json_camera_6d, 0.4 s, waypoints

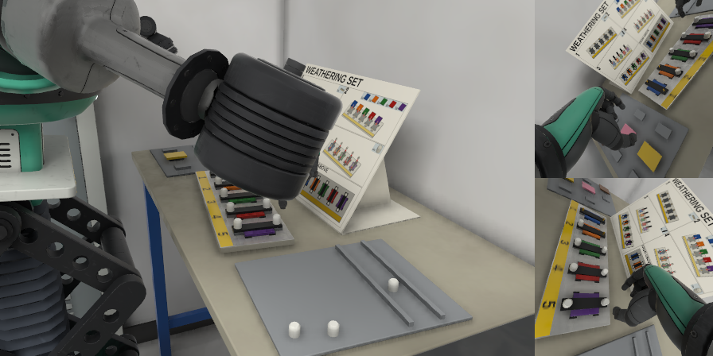R 35 32 860, 0 94 35, 25 -34 91, 23, tips 15 20 124, 15 73 126, 7 44 74, -10 40 66, -21 39 60. L -195 -176 1192, 0 94 35, -99 -4 10, 35, tips 15 -12 124, 15 -81 126, 7 -43 74, -10 -40 66, -21 -39 60. Base. Camera 413, 0 -94 -35
{"right": {"position": [0.035, 0.032, 0.860], "rotation": [-0.969, -0.088, 0.230, 0.247, -0.343, 0.906], "gripper": 0.023, "thumb": [0.015, 0.020, 0.124], "index": [0.015, 0.073, 0.126], "middle": [0.007, 0.044, 0.074], "ring": [-0.010, 0.040, 0.066], "little": [-0.021, 0.039, 0.060]}, "left": {"position": [-0.195, -0.176, 1.192], "rotation": [-0.105, 0.352, -0.930, -0.994, -0.039, 0.097], "gripper": 0.035, "thumb": [0.015, -0.012, 0.124], "index": [0.015, -0.081, 0.126], "middle": [0.007, -0.043, 0.074], "ring": [-0.010, -0.040, 0.066], "little": [-0.021, -0.039, 0.060]}, "base": [0.000, 0.000, 0.000]}

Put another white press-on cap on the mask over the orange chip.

{"right": {"position": [0.141, 0.078, 0.739], "rotation": [-0.969, -0.089, 0.231, 0.247, -0.340, 0.907], "gripper": 0.023, "thumb": [0.015, 0.020, 0.124], "index": [0.015, 0.073, 0.126], "middle": [0.007, 0.044, 0.074], "ring": [-0.010, 0.040, 0.065], "little": [-0.021, 0.039, 0.060]}, "left": {"position": [-0.196, -0.176, 1.192], "rotation": [-0.105, 0.352, -0.930, -0.994, -0.040, 0.097], "gripper": 0.035, "thumb": [0.015, -0.012, 0.124], "index": [0.015, -0.081, 0.126], "middle": [0.007, -0.043, 0.074], "ring": [-0.010, -0.040, 0.065], "little": [-0.021, -0.039, 0.060]}, "base": [0.000, 0.000, 0.000]}
